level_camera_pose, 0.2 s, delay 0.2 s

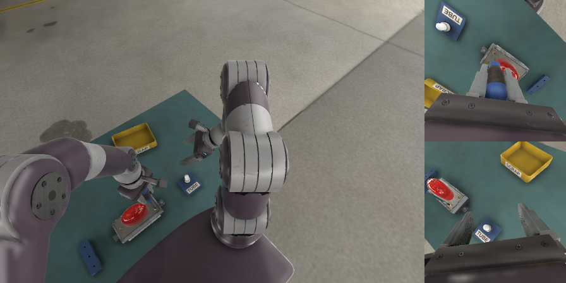R -102 678 428, -73 68 4, 5 -1 100, 85. L -220 660 249, 1 100 -1, -42 -1 -91, 30. Base. Camera 857, 0 82 58, 100 0 0
R475670357427568504505499600085 L445665312501600499458499409030 B500500500

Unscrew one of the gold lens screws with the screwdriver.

L444665312499600498402498479021
